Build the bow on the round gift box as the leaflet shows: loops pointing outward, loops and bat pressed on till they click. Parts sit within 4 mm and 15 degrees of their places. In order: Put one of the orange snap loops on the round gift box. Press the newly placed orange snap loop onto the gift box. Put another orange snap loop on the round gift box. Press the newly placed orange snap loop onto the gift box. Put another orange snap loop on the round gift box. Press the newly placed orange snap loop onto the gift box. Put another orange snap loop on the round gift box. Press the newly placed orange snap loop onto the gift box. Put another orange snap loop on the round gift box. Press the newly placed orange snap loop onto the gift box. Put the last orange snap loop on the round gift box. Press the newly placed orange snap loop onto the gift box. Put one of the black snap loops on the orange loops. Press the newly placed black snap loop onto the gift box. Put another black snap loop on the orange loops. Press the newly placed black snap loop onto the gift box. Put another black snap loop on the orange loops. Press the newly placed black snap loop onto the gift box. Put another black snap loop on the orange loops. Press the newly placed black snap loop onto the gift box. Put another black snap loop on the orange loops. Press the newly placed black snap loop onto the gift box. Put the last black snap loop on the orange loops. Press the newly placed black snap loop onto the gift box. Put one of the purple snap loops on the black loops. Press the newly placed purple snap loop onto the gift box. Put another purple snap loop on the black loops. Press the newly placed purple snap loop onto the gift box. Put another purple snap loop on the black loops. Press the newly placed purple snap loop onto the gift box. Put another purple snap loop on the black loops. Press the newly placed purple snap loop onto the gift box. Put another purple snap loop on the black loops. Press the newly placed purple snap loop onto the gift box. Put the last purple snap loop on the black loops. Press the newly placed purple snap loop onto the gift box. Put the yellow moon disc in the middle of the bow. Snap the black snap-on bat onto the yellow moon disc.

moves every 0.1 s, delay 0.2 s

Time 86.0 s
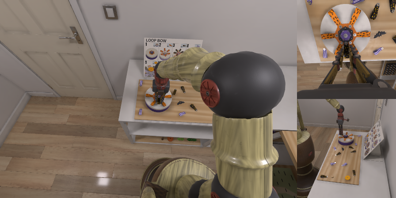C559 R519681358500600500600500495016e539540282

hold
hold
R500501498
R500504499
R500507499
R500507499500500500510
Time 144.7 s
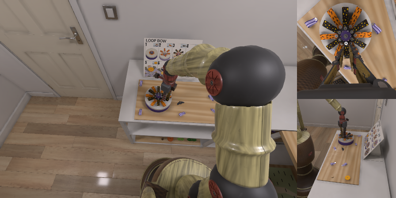C559 R530683364500600500555500584018e543542287

hold
R500502499
R500505499
R501508499
R501507499500499500510
R501504499500499500507
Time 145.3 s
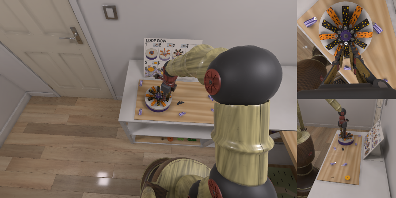C559 R531685364500600500555500584018e543543289

hold
hold
hold
hold
R500497498
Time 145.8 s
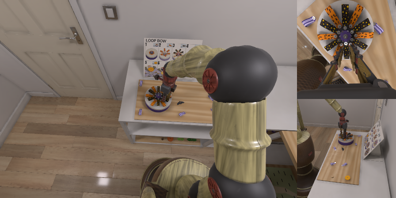C559 R531686364500600500554500584027e543543290

R498488498497500495500
R496479499493500490475
R495479501491501485500
R496487501490501483500
R496495502489500483500
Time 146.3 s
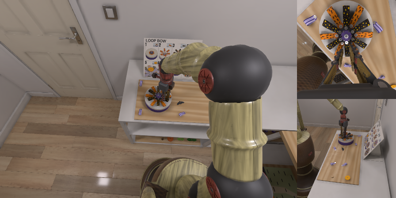C559 R529681364512599492554500584015e539544291

R497501502489500484500
R498505501491500486500
R499506499494500490500
R499503498497500495500
R500499498499500498500
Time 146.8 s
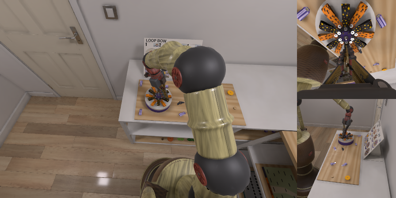C559 R528681365535591477554500584000e531552300

hold
R501498499
R501499500
R501502500
R501505499
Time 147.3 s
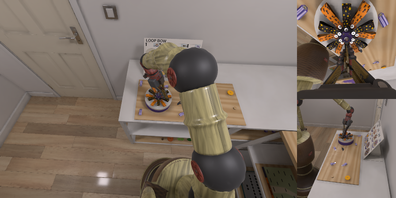C559 R528682365538589475554500584000e528555303

R501505498
R501504498
R501507497
R501511496
R501511495
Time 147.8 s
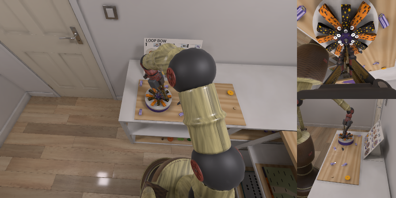C559 R528684365538589476554500584000e528556304

hold
hold
R501503497499500500532
R501494498
R502480498
R507465497501500501500
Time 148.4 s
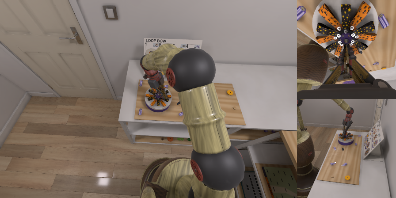C559 R528684366538589476554499584000e528556305

R520462494503502503500
R533469492504503504500
R545484491504504505500
R550495491505504505500
R553505490505504505500
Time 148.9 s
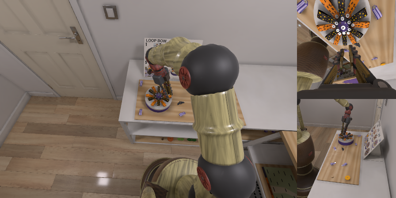C559 R535671364534591478556499583021e535547296

R552508490505504504500
R551511489505504504500
R551513490505504505500
R551515489505504505500
R551516490505504505500
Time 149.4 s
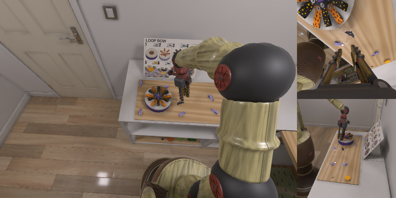C559 R561674359524596484562497578032e549541288

R550517490505503505500
R550518490505504505500
R550518490505504504500
R549519490505504505500
R549519490505504505500
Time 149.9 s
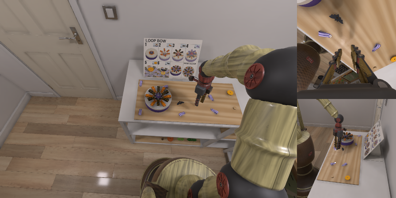C559 R589684354512599491569498572032e566542287

R548519490504504505500
R543517491504504504500
R536515493503503503500
R526511494502502502500
R517507495502501502500
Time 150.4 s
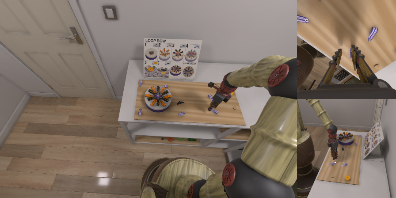C559 R612695350502600498574500567032e580548288

R509502497
hold
hold
R499499500
hold
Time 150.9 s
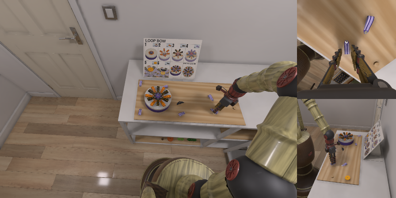C559 R618698349499600500575500566032e584549288

hold
hold
R499499499
hold
hold
hold
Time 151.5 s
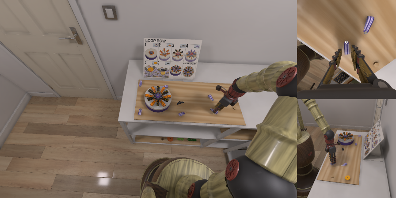C559 R618698349500600500575500566032e584549289

R501504500
R502510500500499500500
R502512499
R501509499
R500504499
hold
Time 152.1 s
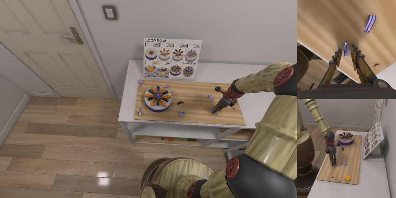C559 R619702349500600500574500567032e585552291

hold
R499499499500500500481
hold
hold
R500498499
hold
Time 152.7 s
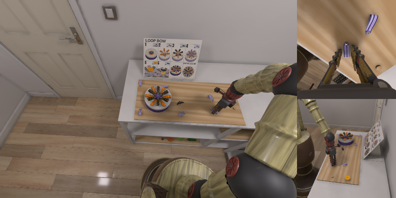C559 R619703349500600500574500567032e586552291

hold
hold
hold
R500498499500500500492
hold
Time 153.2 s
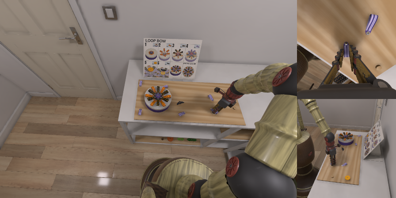C559 R619703349500600500574500567018e586552291

hold
hold
hold
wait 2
R498488499
R495476500500501500504
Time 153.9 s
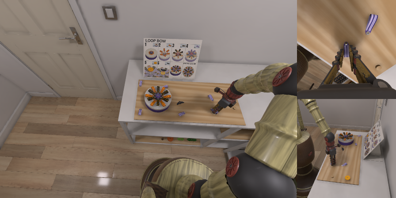C559 R619703349500600500574500567017e586552291

R484466501500502500500
R471465502500503500500
R460467505500503500500
R453471506500504500500
R449476506500504501500
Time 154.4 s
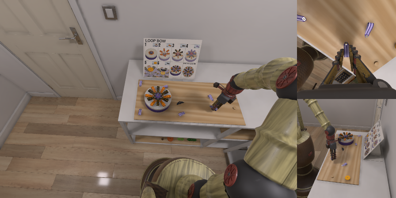C559 R611690350500600501576499565017e579546286

R448479506500504501500
R447482506500504501500
R447483505500504501500
R446485506500504501500
R446486506500504502500
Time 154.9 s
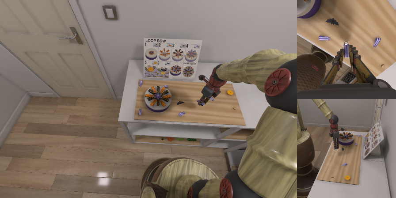C559 R585679354501600500581499559017e565538279

R446488506500504502500
R446490506500503501500
R445492506500503501500
R444493506500504501500
R445495507500504501500
